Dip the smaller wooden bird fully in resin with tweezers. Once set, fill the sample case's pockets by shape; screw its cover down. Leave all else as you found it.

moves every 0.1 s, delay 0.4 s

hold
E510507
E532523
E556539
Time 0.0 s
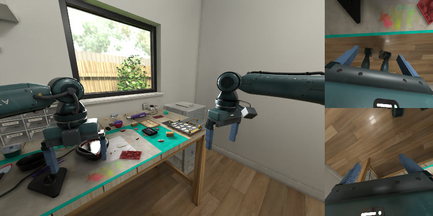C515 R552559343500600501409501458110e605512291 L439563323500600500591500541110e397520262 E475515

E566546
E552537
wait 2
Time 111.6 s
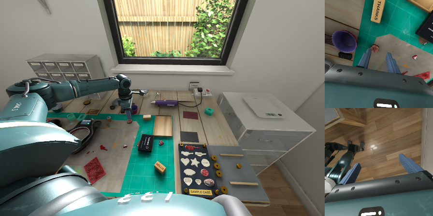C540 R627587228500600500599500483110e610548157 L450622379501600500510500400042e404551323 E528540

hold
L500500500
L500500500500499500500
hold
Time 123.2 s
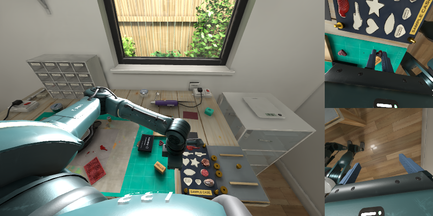C540 R627587228500600500599500483110e610548157 L512625305500600500498500400017e442564335 E528540

L529502485501471499500
L520508490500480500500
L510513495500490500500
L503514499
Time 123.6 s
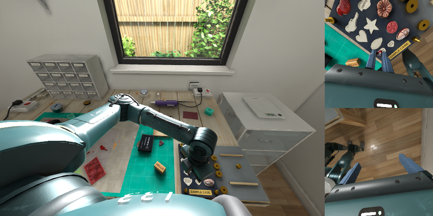C540 R627587228500600500599500483110e610548157 L528625296500600500550500413017e461570332 E528540

L500511500
hold
hold
L500500500
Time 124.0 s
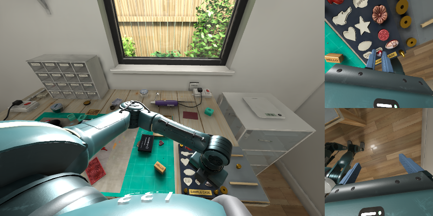C540 R627587228500600500599500483110e610548157 L536629292499600500570500429017e470575328 E528540

hold
hold
L500501500500502500500
L500503500500503499500
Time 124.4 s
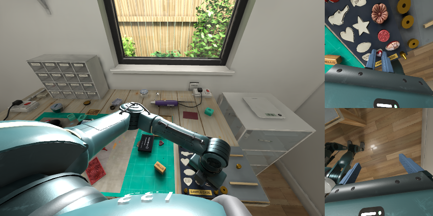C540 R627587228500600500599500483110e610548157 L536631292500600500570500428017e470576328 E528540

L500503501
L499503500500501500510
L500502500500500500506
hold
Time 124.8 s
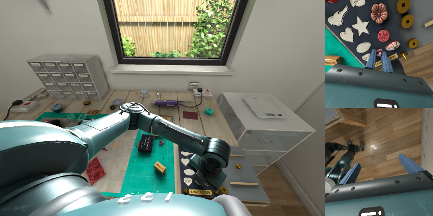C540 R627587228500600500599500483110e610548157 L536631292500600500568500427017e470576328 E528540

L500500500
hold
hold
L500498500
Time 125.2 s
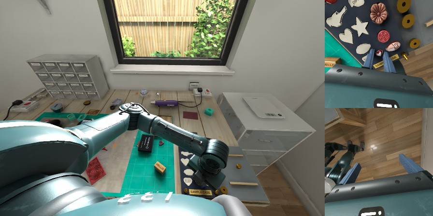C540 R627587228500600500599500483110e610548157 L536632293500600500568500427027e470576328 E528540

L500489500
L499479502500500500513
L491474511
L482476522500501501500
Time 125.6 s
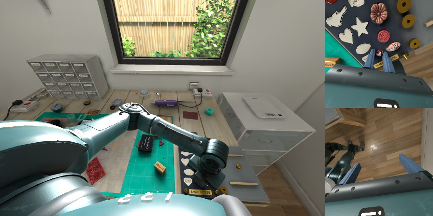C540 R627587228500600500599500483110e610548157 L535632293500600500568500427023e469576328 E528540

L474485533500502501500
L469495540499502500500
L467500542499502500500e453487508
L467500542
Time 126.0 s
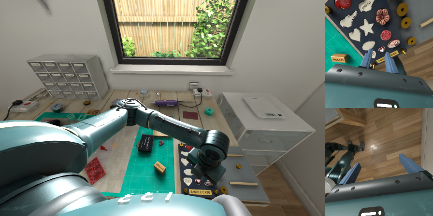C540 R627587228500600500599500483110e610548157 L533623296501600500568500426036e468573330 E528540

L467500541500502500500
L467501542
L467501542500502501500
L469502540
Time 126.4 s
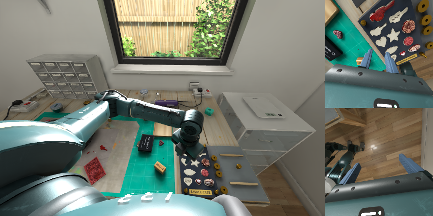C540 R627587228500600500599500483110e610548157 L520620313500600500565500424036e450567334 E528540

L474508534500501500500
L480515525499501500500
L489519513
L496518504
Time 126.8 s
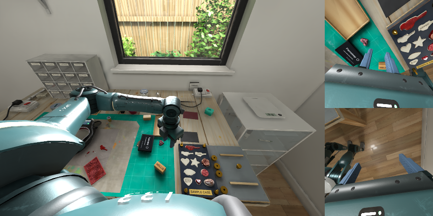C540 R628587228500600500599500483110e610548157 L505621332500600500563500422036e432563333 E528540

L499511500
hold
L501500500
hold
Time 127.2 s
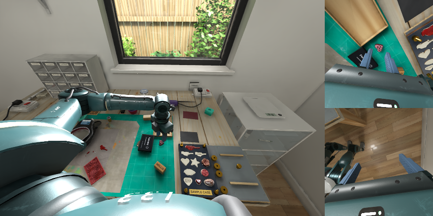C540 R628587228500600500599500483110e610548157 L498627341500600499562499422036e425562331 E528540

hold
hold
L500508500
L501516501
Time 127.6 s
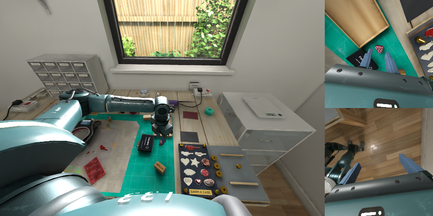C540 R627587228500600500599500483110e610548157 L498629341500600500562500422036e425564331 E528540

L501517501e503503500
L500514500
L500512500501500500500
L500511500501500500487
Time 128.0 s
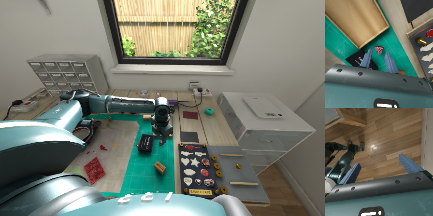C540 R627587228500600500599500483110e610548157 L498631341500600500562500422036e425564331 E528540

L500506500
L500503500500500500500
hold
L498503502500500500493
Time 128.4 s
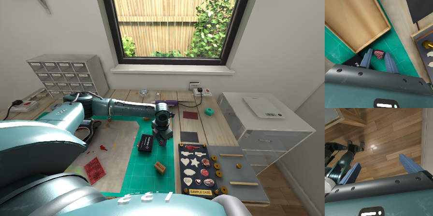C540 R627587228500600500599500483110e610548157 L498637341500600500562500422036e426566331 E528540

hold
L498501501
L498492501
L499479500
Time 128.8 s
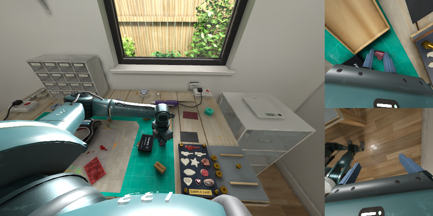C540 R627587228500600500599500483110e610548157 L499638341501600500562500422026e426567331 E528540

L502466497500503501500
L506461491500508501500
L513470480500519500500
L519484468499530500500
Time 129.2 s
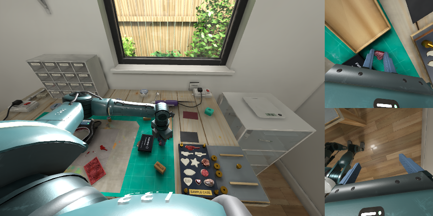C540 R627587228500600500599500483110e610548157 L498635341501600500562500421026e426566330 E528540

L521494463499535500500e522498507
L523498461499536500500
L523500461499536500500
L523500461500536500500
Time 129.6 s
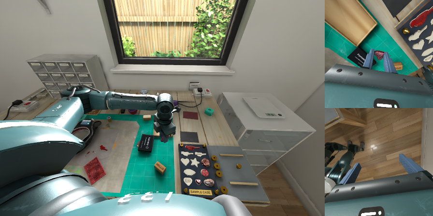C540 R628587228500600500599500483110e610548157 L502621335500600501545500411026e427561332 E528540

L522500462500535500500
L522500462499535500500
L522500463499534500500
L521501465499533500500
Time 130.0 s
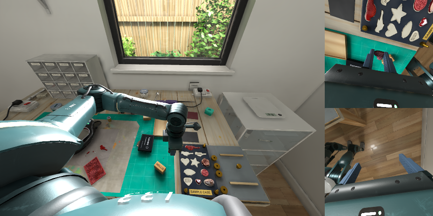C540 R627587228500600500599500483110e610548157 L512620317500600500491500400026e438562335 E528540

L517507471499527500500
L512514480500518500500
L506518489500510499500
L502519496
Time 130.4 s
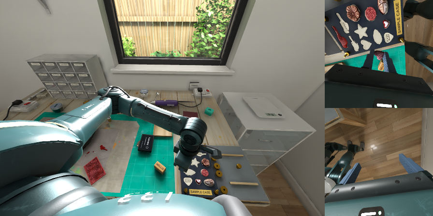C540 R627587228500600500599500483110e610548157 L522620301500600500442500418026e453563335 E528540

L500515501500500500500e500505498
L500511501e501501499
L500505500
hold
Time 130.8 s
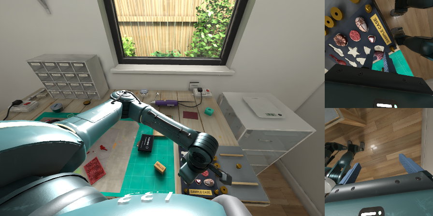C540 R627587228500600500599500483110e610548157 L526627293500600500424500435026e463567333 E528540

L500500500
hold
hold
hold
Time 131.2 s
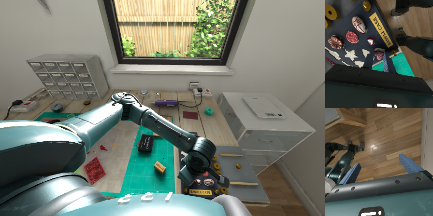C540 R627587228500600500599500483110e610548157 L526631293500600500424500435026e463568333 E528540

L501501499500498500500
L502502498500496500500
L501503498500497500500
L500503499500499500510
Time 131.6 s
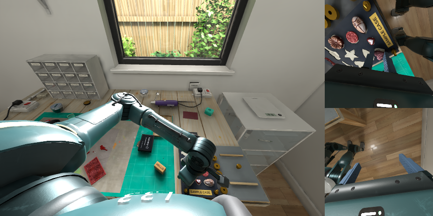C540 R627587228500600500599500483110e610548157 L526631293500600500424500435026e463568333 E528540

L500503500500500500505
L500499500
L500489500
L498478501500500500496
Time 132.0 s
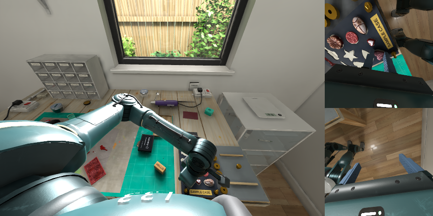C540 R627587228500600500599500483110e610548157 L526632293500600500427500432027e464569332 E528540

L486473507500499500500
L472475513500497500500
L460485519500497500500
L453495522499497500500
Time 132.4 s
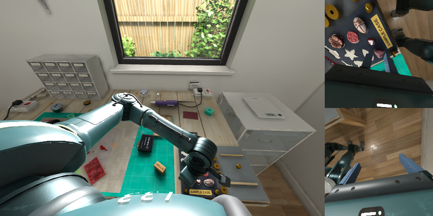C540 R627587228500600500599500483110e610548157 L526629293500600500427500432028e464569332 E528540

L451500525499496500500
L451501527500496501500
L453500529500497501500
L454500530499497501500
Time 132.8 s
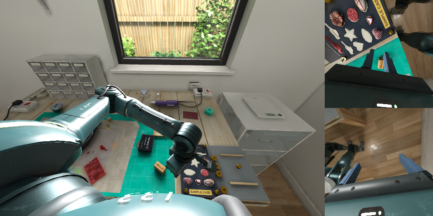C540 R627587228500600500599500483110e610548157 L513620299501600500429501429027e451563336 E528540

L453500529499496500500
L452501527500496500500
L450500522500497500500
L448500518500497500500
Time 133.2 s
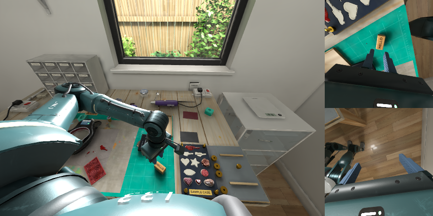C540 R627587228500600500599500483110e610548157 L492620312500600500433500426027e423558332 E528540

L448500514500496500500
L447500512500496500500
L446500511500497500500
L446501511500497501500
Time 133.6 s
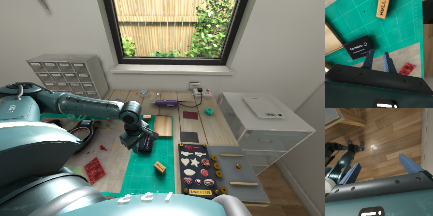C540 R627587228500600500599500483110e610548157 L470620323501600500437500422027e400551319 E528540

L446501511499496501500e479487461
L447502511499496500500e485491465
L455507510500497500500
L465513507500498500500
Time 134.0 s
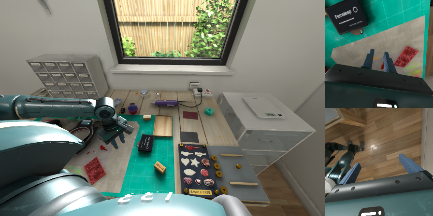C540 R627587228500600500599500483110e610548157 L447620329501600500441501419027e383544301 E528540

L481518504
L493518502
L499512500
hold
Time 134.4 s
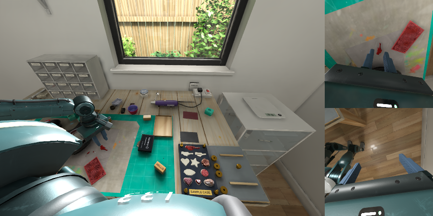C540 R628587228500600500599500483110e610548157 L426623333500600500445500416027e377539286 E528540

hold
hold
hold
L500508500
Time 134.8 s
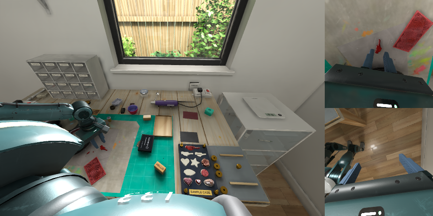C540 R627587228500600500599500483110e610548157 L422629334500600500446500416027e377539286 E528540

L500516500
L500517500
L500513500
L500512500
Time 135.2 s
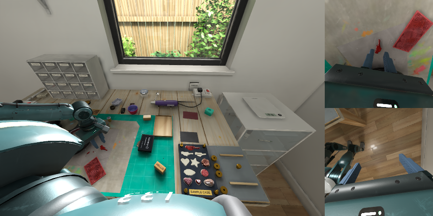C540 R627587228500600500599500483110e610548157 L422629334500600500446500416027e377539286 E528540

L500510500501500500486
L500506500
hold
L499502498499500501493
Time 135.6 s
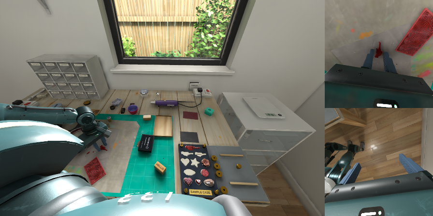C540 R627587228500600500599500483110e610548157 L422636334500600500446500416027e378540290 E528540

L499501498
L500491499
L501478499
L507465499
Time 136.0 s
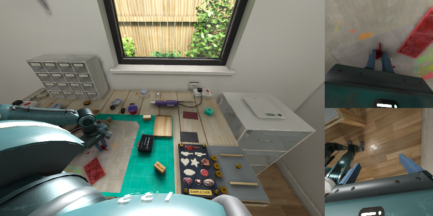C540 R627587228500600500599500483110e610548157 L422637335501600501446501416017e378540291 E528540

L517460499500498500500
L536472497500496500500
L555487496500494500500
L564496495500493500500
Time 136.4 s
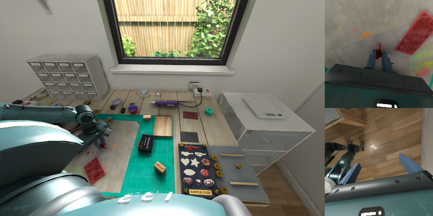C540 R627587228500600500599500483110e610548157 L423631334500600500446500416017e378539289 E528540

L566499494500492500500
L564500494500492500500
L565500494501493500500e543517551
L565500495501493500500e551514549
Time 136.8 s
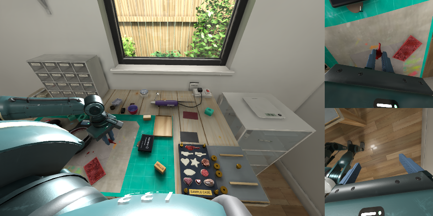C540 R628587228500600500599500483110e610548157 L441621332500600500452500413017e379541293 E528540

L564500495501492500500
L565501494500492500500
L565500494500493500500
L565500494501493500500
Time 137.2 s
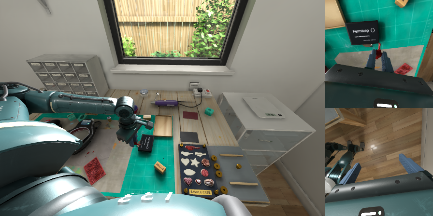C540 R627587228500600500599500483110e610548157 L470621329500600500461500408017e395549315 E528540

L565500494501493500500e566508518
L565500494501493499500e566506511
L565500494501492499500e564505505
L562500493500493499500
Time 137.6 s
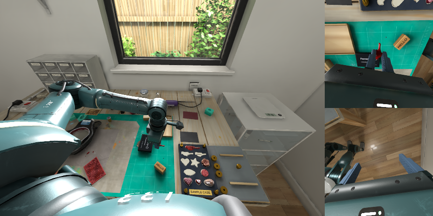C540 R627587228500600500599500483110e610548157 L498621326499600500472500404017e421556331 E528540

L558501494500494499500
L546506495501495499500
L530512497501497499500
L515518499
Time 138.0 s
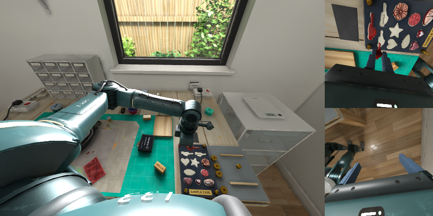C540 R627587228500600500599500483110e610548157 L526621323499600500484500401017e450559337 E528540

L505520500
L500516501
L500511500
L500506500
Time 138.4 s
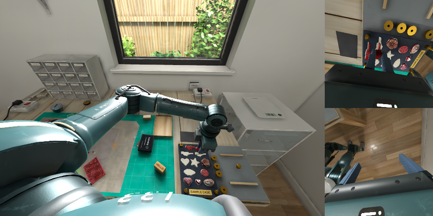C540 R627587228500600500599500483110e610548157 L544624321500600500490500400017e470561333 E528540

hold
hold
hold
hold
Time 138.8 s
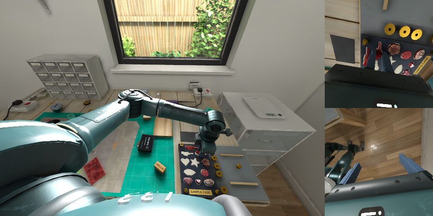C540 R627587228500600500599500483110e610548157 L544631321500600500490500400017e471565332 E528540

R495504508500500500460 L500501500
R489509518500499500460 L499503500
R483513528500498500460 L499504500
R479516535500498500460 L500503500499500500510
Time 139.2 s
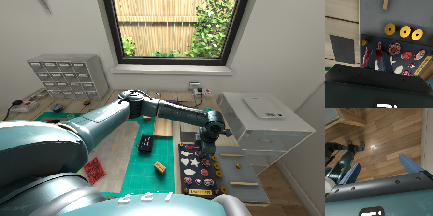C540 R627587228500600500599500483110e610548157 L544631321500600500490500400017e471565332 E528540

R476518539500499500460 L500501500499500500507
R475519541500499500460 L500498500500500500500
R475519541500498500465 L500489500
R475519541501498500500 L500477501
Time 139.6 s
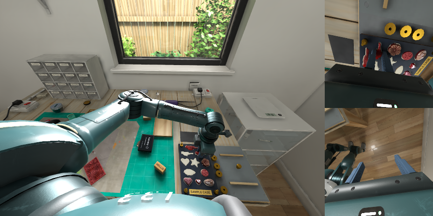C540 R622591237500600500599500485082e614546161 L544632321500600500490500400018e471566332 E528540

R475519541501498500500 L498464501e498481506
R475520541501498499500e510494554 L493457500e493476508
R475519541e506495555 L476467502
R475518541500498500500 L459482503
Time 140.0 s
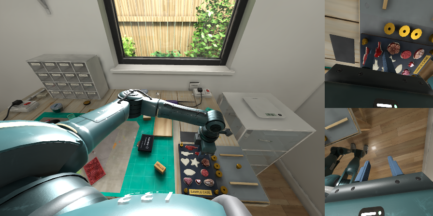C540 R611600255500600499599500487046e623541179 L544629321500600500490500401024e471565332 E528540

R475519541500498500500 L449493504
R475519542501498500500 L447498503
R475519541501498500500 L447500503
R475519541501498500500 L446501503499500501500
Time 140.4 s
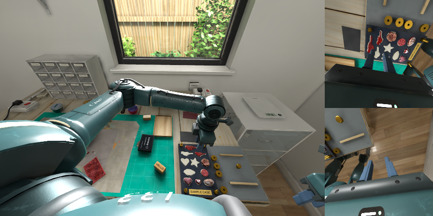C540 R600608273500600500599500489034e628539203 L537614322500600500490500401024e466557335 E528540

R477518538501498500500e484506545 L447501503
R479517534e483508539 L447500503
R485514524501499500500e487509526 L447500503
R492512513 L447500503499499500500
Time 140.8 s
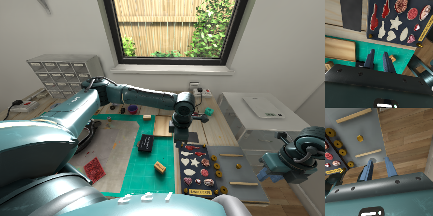C540 R589617291500600499600500493034e626542226 L514612324501600501490501401024e443556337 E528540

R498507505 L447500502
L448500503
R500500500 L450500503
L454500503
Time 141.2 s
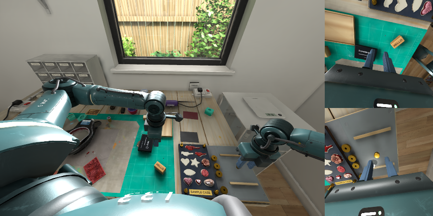C540 R581624304500600500600500495034e620546243 L491613325500600500490500400024e419553331 E528540

L465500502
L477500501
L489500501
hold
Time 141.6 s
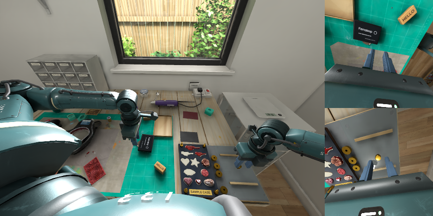C540 R581625305500600500600500495034e619547244 L468612327500600500491500400024e397549317 E528540

L500500500499500500500
hold
hold
R496491498500498500500
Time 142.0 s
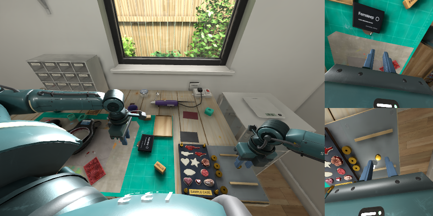C540 R581625305500600500600500495034e619547244 L459612328500600501491501400024e388546308 E528540

R489484496500496500508
R474487490500491500500
R460496484499486500500
R452499481500482500500
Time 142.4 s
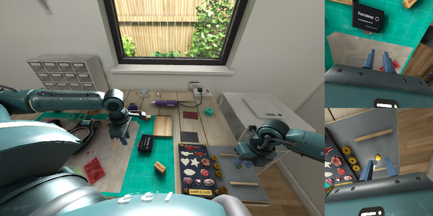C540 R581624305500600500600500495034e619547244 L459612328500600500491500400024e388546308 E528540

R450500480500482500500
R453501481500483500500
R458502483499485500500e483501522
R469507487499489501500e486502517
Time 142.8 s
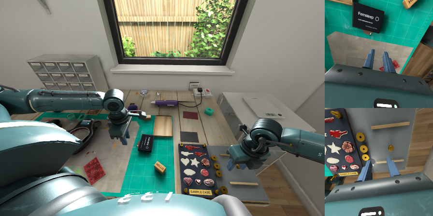C540 R568620300500600500599500511042e618545246 L459612328500600500491500400024e388546308 E528540

R481513492500493501500
R492517496
R498516499500499500500 L500500500
R500510500
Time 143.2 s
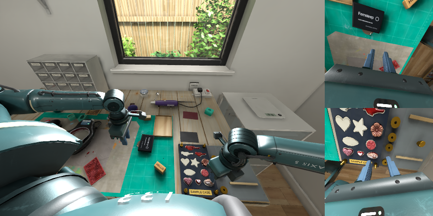C540 R548621292501600500594499535042e611546255 L459613328500600500491500400024e388546308 E528540

hold
hold
R500500500
hold
